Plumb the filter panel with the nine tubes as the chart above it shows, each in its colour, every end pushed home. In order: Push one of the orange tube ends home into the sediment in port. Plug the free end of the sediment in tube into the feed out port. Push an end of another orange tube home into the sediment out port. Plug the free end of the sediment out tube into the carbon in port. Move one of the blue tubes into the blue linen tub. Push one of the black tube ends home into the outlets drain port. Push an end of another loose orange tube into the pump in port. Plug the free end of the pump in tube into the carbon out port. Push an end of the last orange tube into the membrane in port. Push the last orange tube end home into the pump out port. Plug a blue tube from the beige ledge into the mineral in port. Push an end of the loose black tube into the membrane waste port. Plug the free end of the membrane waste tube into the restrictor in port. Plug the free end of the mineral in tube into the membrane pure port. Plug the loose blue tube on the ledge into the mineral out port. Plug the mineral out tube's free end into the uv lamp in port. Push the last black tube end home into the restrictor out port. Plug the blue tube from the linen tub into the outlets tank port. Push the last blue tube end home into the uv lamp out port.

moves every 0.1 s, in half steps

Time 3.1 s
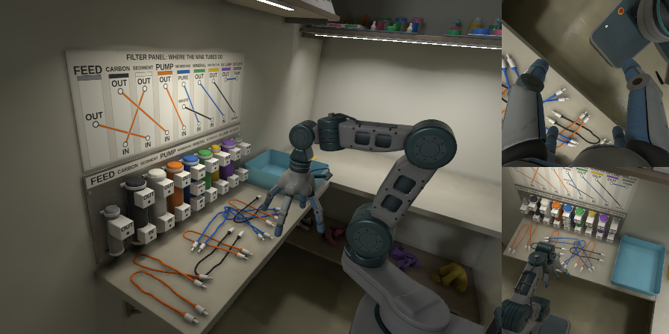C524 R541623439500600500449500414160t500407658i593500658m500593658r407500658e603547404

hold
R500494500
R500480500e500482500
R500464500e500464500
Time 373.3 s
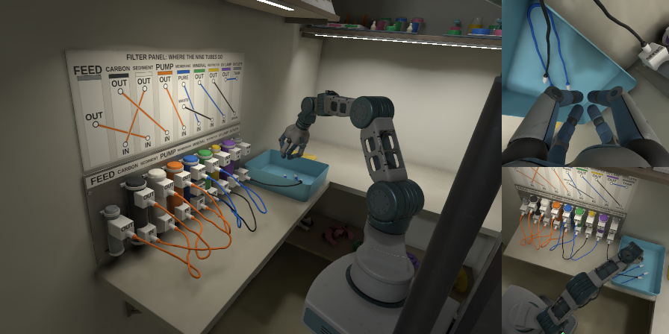C524 R552616557480592533429463560017t500482657i518500658m500518658r482500658e594545470

R565554563487544485500
R566568562489544484500
R563574559492544484500
R558570555495540484500
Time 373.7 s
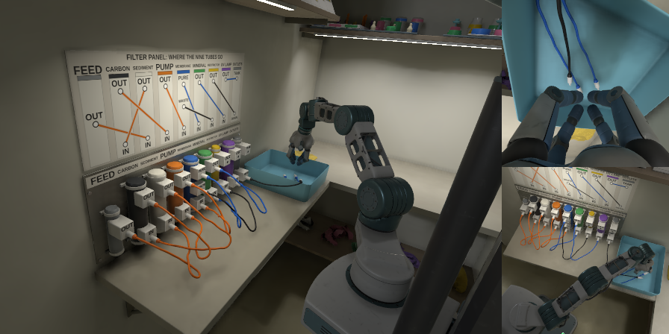C524 R566629570499596528450476583017t500482657i518500658m500518658r482500658e586556483

R544554542498530486500
R529536528500520490500
R515516514501510493500
R505506504
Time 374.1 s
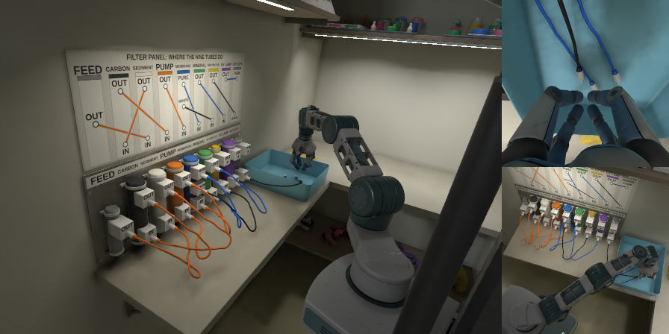C524 R573637576510596525463481591017t500482657i518500658m500518658r482500658e581566490

hold
hold
hold
hold
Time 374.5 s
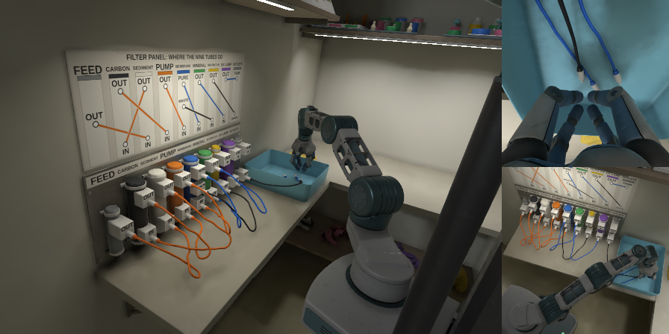C524 R573637576511596525462481591017t500482657i518500658m500518658r482500658e580566490

R502510497502498504500t500494500i506500500m500507500r494500500
R506522489504494508500
R512534481506490515500
R510542475506488518500t500498500m500502500e565478475
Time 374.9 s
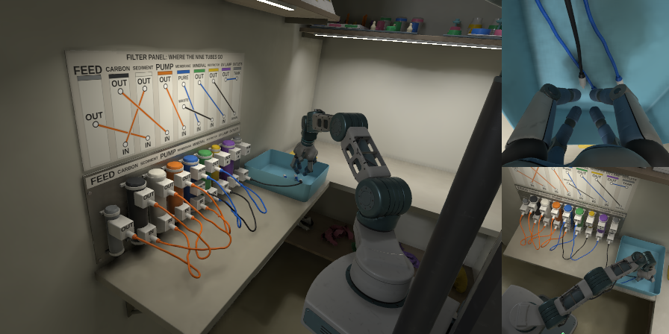C524 R575642573503596529459475588029t500476657i524500658m500524658r476500658e587562488

R504542475506492515500e550490481
R499536482503494510500
R495526491
R497516498
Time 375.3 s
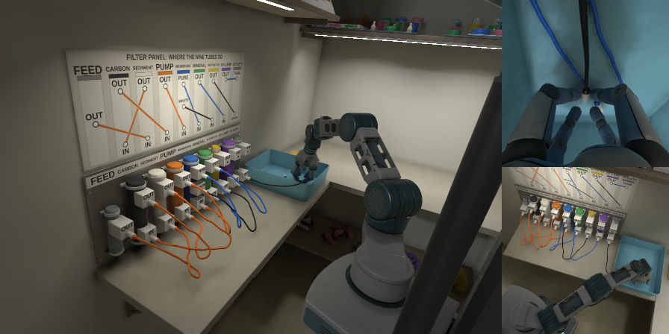C524 R574649570497595531458471586030t500476657i524500658m500525658r476500658e593561485

hold
hold
hold
R500502500
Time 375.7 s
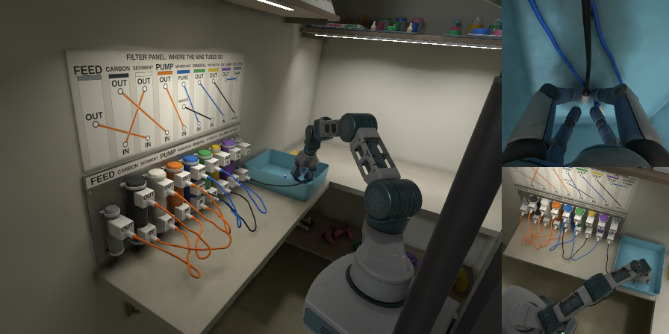C524 R574650570497595530458471586030t500476657i524500658m500525658r476500658e593561485

Rt500501500i499500500m500499500r501500500
Rt500508496i486500494m500487494r514500494
Rt500503500i497500500m500497500r503500500
Rt500511495i483500491m500483491r518500491
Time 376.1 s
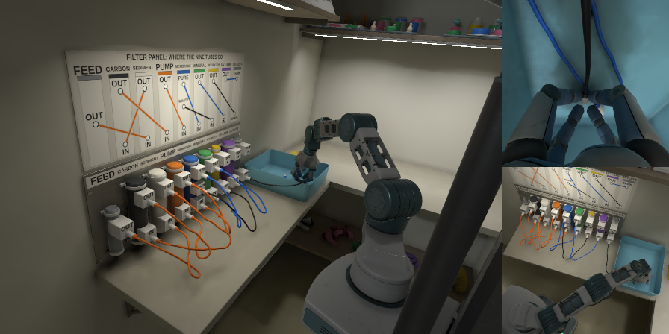C524 R574650570497595530458471586020t500479657i520500657m500518655r483500656e593562485

Rt500519490i471500482m500474484r526500483
Rt500521487i467500478m500471480r529500479
Rt500522487i467500477m500476483r524500482
Rt500529479i457500463m500467470r533500470
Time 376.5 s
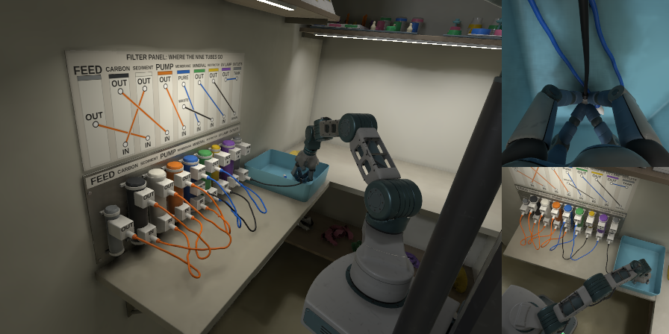C524 R574650570497595530458471586008t500482655i517500655m500509651r492500651e593562485

Rt500530478i456500461m500466468r534500468
Ri456500460m500465468
hold
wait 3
R501496498
